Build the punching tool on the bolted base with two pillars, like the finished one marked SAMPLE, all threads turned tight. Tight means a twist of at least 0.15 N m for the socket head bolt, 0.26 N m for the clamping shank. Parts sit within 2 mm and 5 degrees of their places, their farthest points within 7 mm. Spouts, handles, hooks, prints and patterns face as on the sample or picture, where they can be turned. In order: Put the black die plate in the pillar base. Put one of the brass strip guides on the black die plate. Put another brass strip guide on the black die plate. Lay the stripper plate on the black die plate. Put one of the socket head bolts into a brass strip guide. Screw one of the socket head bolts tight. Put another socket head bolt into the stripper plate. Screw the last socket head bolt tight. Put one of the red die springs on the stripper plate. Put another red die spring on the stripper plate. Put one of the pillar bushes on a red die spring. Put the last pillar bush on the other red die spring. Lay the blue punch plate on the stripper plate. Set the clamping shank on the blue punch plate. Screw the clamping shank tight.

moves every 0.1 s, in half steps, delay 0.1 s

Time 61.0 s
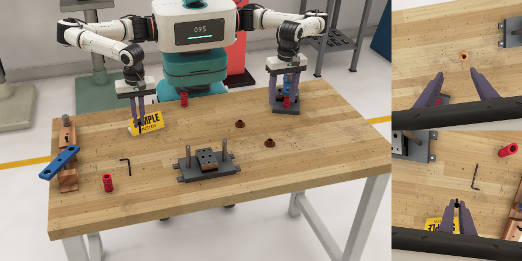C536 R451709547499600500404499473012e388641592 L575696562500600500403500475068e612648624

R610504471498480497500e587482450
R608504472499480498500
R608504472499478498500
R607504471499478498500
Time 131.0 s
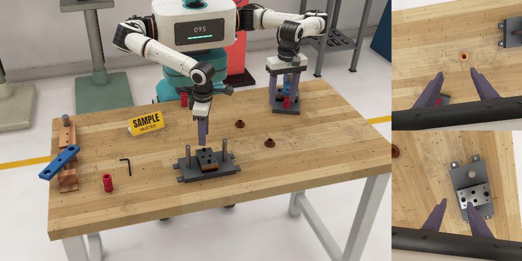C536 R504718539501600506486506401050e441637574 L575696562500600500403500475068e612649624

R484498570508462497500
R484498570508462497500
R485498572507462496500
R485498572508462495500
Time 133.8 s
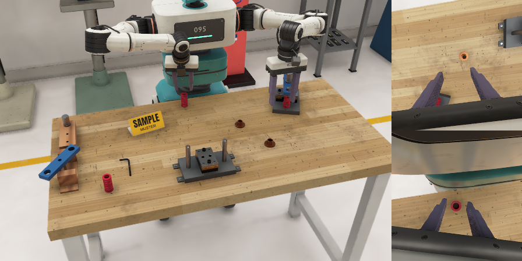C536 R485720628501594534600500495050e416641576 L575696562500600500403500475068e612649624

R500512500
R500526500
R500538500
R500542500
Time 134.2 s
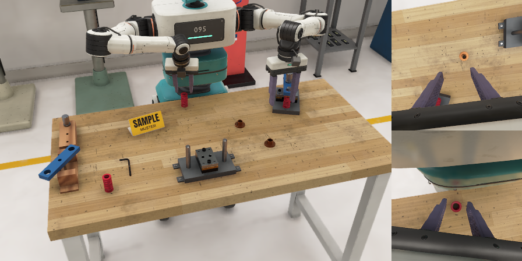C536 R485723628501594534600500495050e417643575 L575696562500600500403500475068e612649624

R500536500
R500524500
R500512500
hold
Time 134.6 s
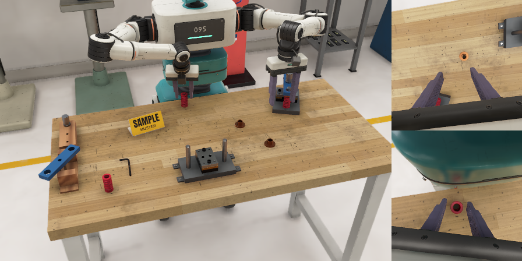C536 R485730628501594534600500495050e418647574 L575696562500600500403500475068e612649624

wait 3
R502500499500500500460
R502500499500500500460
R500500500500500500460
R500500500500500500460
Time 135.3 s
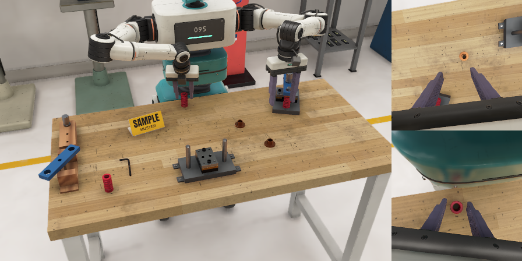C536 R485730628501594534600500495046e419647574 L575696562500600500403500475068e612649624

R500500500500500500471
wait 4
R500496500500500500504
R501490497
R503478491500504500500
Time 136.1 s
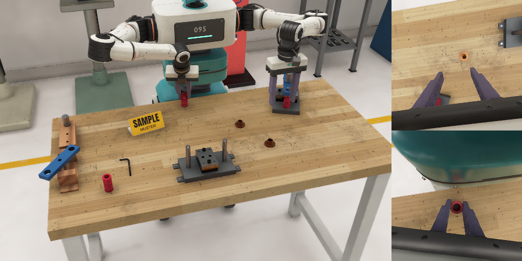C536 R485730628501594534600500495028e418647574 L575696562500600500403500475068e612649624

R507464481500508500500
R514450462498514501500
R524442441497520502500
R532442424497528502500
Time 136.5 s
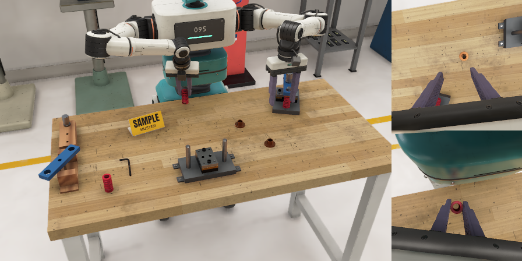C536 R487723623503594533599500489028e415643576 L575696562500600500403500475068e612649624

R534448413496532501500
R536456405494534502500
R538462401494536502500
R542470399496538501500e513482501
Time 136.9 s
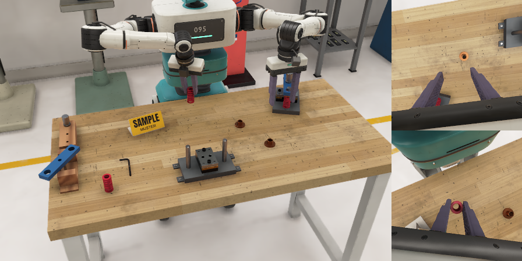C536 R494711605509595529594501467028e413639578 L575696562500600500403500475068e612649624

R540476397497538499500e519486500
R542478396497538499500
R541480394497540499500
R541480394497540499500
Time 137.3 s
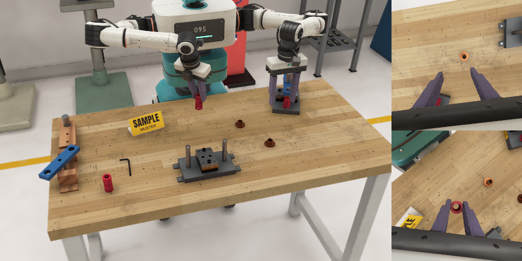C536 R503705583516596524581501441028e417636577 L575696562500600500403500475068e612649624

R542480396498538497500
R542480396498538497500
R541482394499540496500
R542482396501540497500
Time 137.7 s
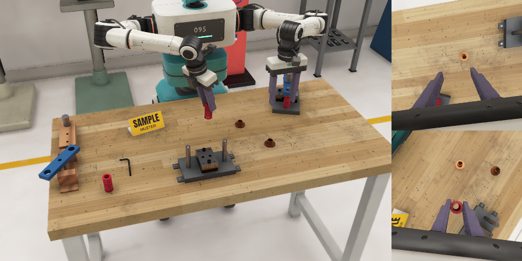C536 R512701560524596518561500421028e426636575 L575696562500600500403500475068e612649624

R542484399502538496500
R537490407501534494500
R532498417499530496500
R524508441501522497500
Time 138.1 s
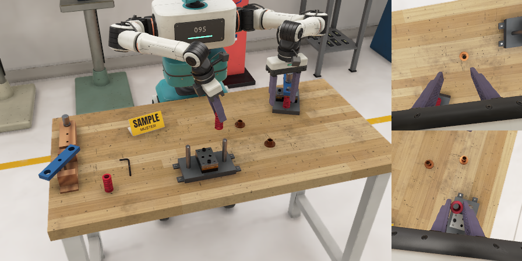C536 R520697538531594512536500407028e439638574 L575696562500600500403500475068e612649624

R515516464499514498500
R508514483
R503508493
hold
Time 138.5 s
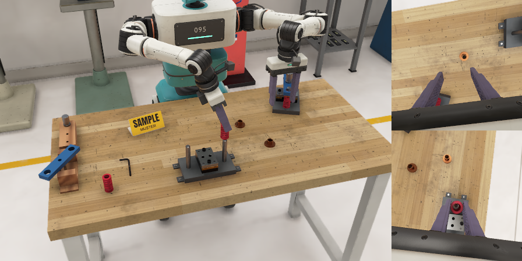C536 R524699529533594509525500403028e445641573 L575696562500600500403500475068e612649624

hold
hold
R498502501
R498504501502502499500
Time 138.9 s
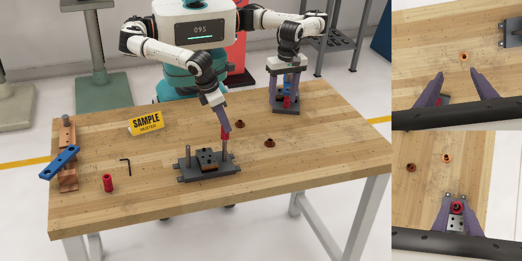C536 R524700529533594508525500403028e445641573 L575696562500600500403500475068e612649624

R500508500
R500512500
R500520500
R500526500
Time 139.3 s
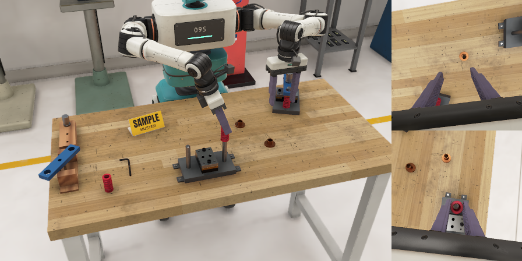C536 R524702529534594509525500403028e445642573 L575696562500600500403500475068e612649624

R500536500
R500546500
R500554500
R500556500
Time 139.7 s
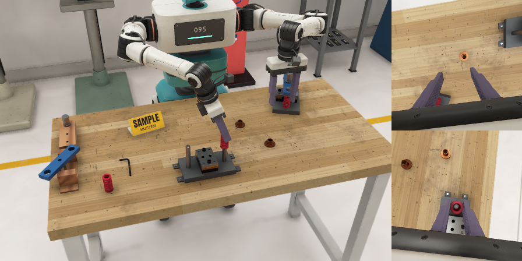C536 R524711529534594509525500403028e444646572 L575696562500600500403500475068e612649624

R500552500
R500546500
R500536500
R498526501
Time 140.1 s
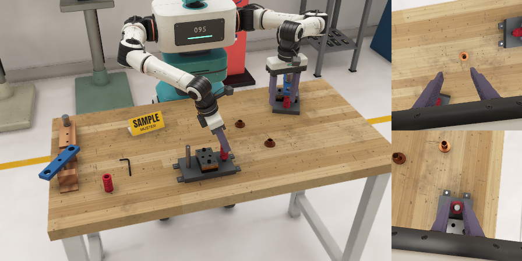C536 R524722529534594509525500403028e444651571 L575696562500600500403500475068e612649624

R500518500
R500510500
R500504500
hold
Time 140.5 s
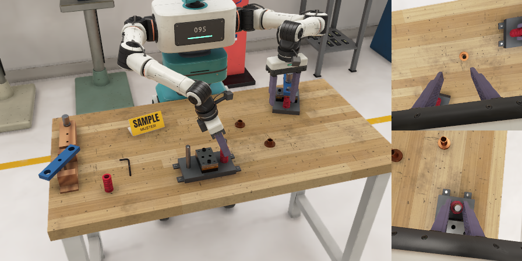C536 R524725529534594509525500403028e443653570 L575696562500600500403500475068e612649624

hold
R500500500500500500510
hold
hold
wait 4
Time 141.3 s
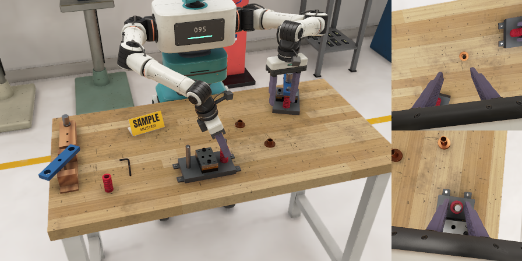C536 R524725529534594509525500403038e443653570 L575696562500600500403500475068e612649624

hold
R500496500
R500488500
R500468500
R497448499
R485432495498498501500
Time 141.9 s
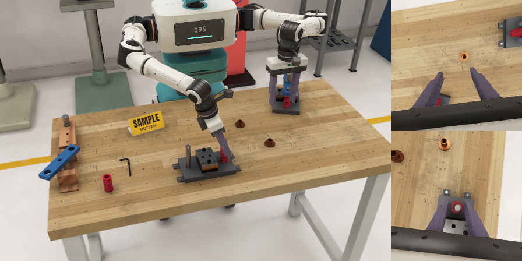C536 R524722529534594509525500403038e443652571 L575696562500600500403500475068e612649624

R470430491496496505511
R446446483494492509500
R423470476492490510500e466470506
R401488469492488513500
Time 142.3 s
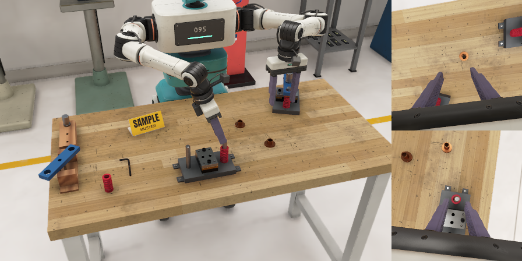C536 R517708527530595507528498404050e440644572 L575696562500600500403500475068e612649624

R390496467490486514500
R387504466489484517500
R389506465489484517500
R389510465492486517500
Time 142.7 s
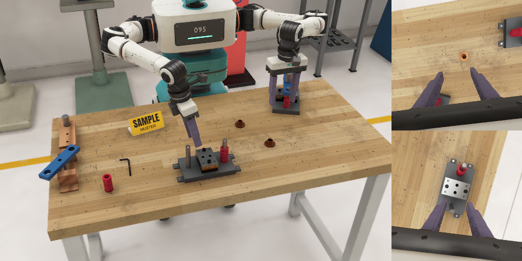C536 R494707520520598502538494408049e429641573 L575696562500600500403500475068e612649624

R389512465492486517500
R389514465492486517500
R390512467491486515500
R389514465492484517500
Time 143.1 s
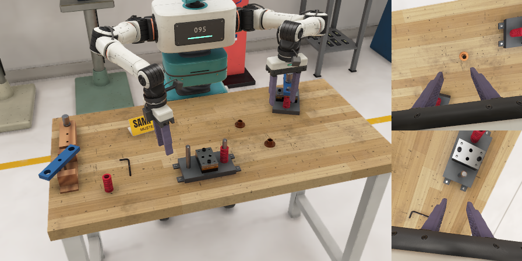C536 R470710512508600497549494413049e420641575 L575696562500600500403500475068e612649624

R389514465492484517500
R390514467492486517500
R390514467493486519500
R397516467495486518500e484504505
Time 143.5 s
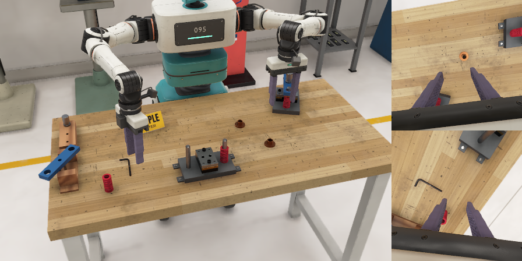C536 R446712505497600492559495419049e412643577 L575696562500600500403500475068e612649624

R408522469495488515500
R431526478495492510500
R456528488495494508500
R478518493
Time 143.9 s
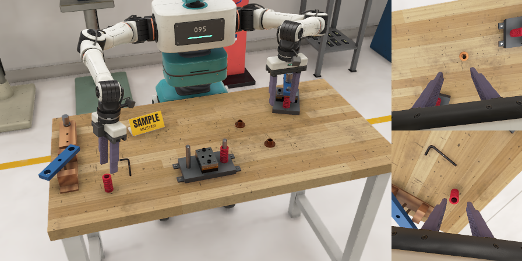C536 R426717499487598488566499425049e409645577 L575696562500600500403500475068e612649624

R493510497499500503500
hold
hold
R500500500
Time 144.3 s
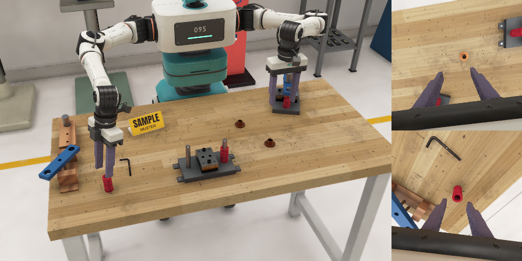C536 R424720498485598487567500426049e408646577 L575696562500600500403500475068e612649624

hold
R500502500
R501512502
R502526503
R501538502
R501544502
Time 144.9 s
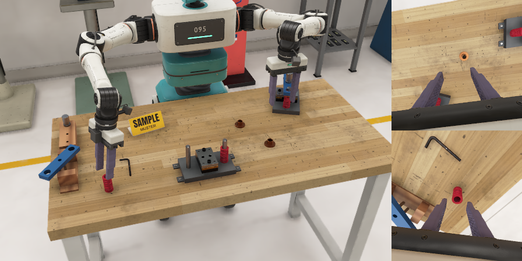C536 R424723498485598487567500426049e408648577 L575696562500600500403500475068e612649624

R501536502
R500524500
hold
hold
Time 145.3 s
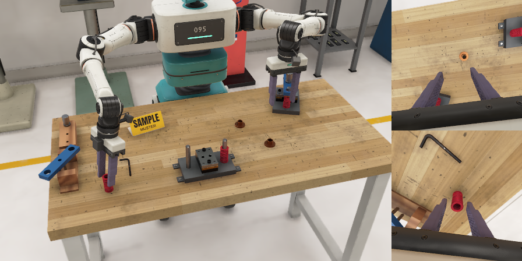C536 R424730498485598487567500426049e408651577 L575696562500600500403500475068e612649624

R502500499
hold
R500500500500500500460
R500500500500500500460
R501500502499500498460
hold
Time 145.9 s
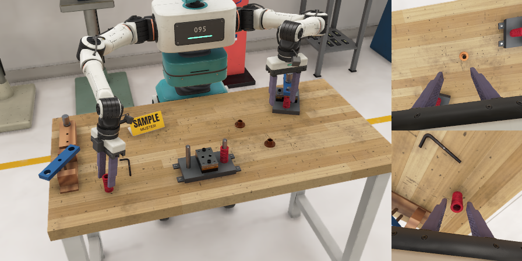C536 R424731498485598487567500426049e408651577 L575696562500600500403500475068e612649624

R500498500500500500460
R499500498502500499471
R502500499
hold
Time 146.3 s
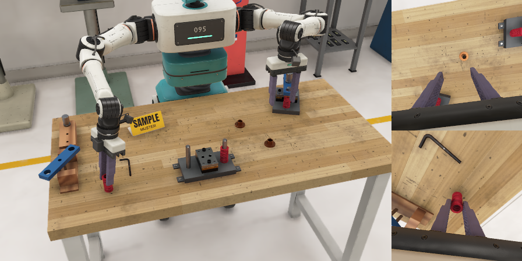C536 R424731498486598487567500426029e408651577 L575696562500600500403500475068e612649624

hold
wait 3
R500496500500500500504
R503490501
R512476504
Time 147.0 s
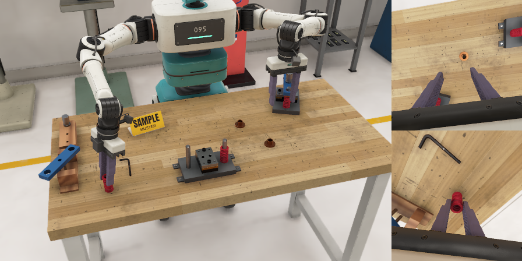C536 R424731498486598487567500426028e408651577 L575696562500600500403500475068e612649624

R525462510
R549450516500502500500
R567442523
R581442526501504502500
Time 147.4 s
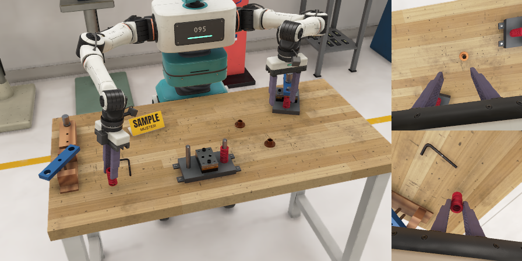C536 R430723500486598487567499426029e409647577 L575696562500600500403500475068e612649624

R591444529
R596450530500504500500e543464496
R597454532
R598458534502504499500
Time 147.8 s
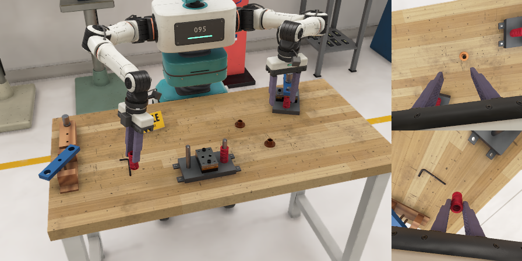C536 R449711506485598487565500424029e416640577 L575696562500600500403500475068e612649624

R598460534502504499500
R599460531500504500500
R600462533500504500500
R592472531500504500500
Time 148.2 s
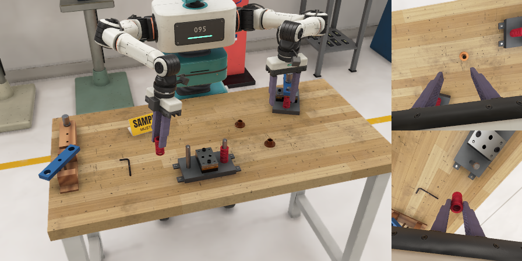C536 R470702513485598488563500422029e428634576 L575696562500600500403500475068e612648624

R582484527
R561500520
R538510511500502500500
R518512505
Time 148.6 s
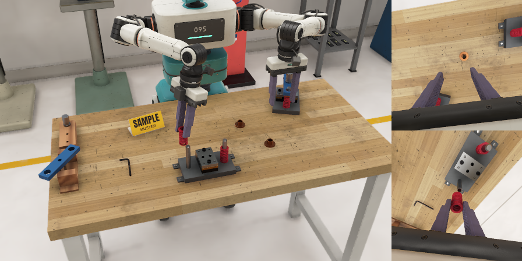C536 R487698519484598488561500421029e441633576 L575696562500600500403500475068e612648624

R506508501
R500504500
hold
hold
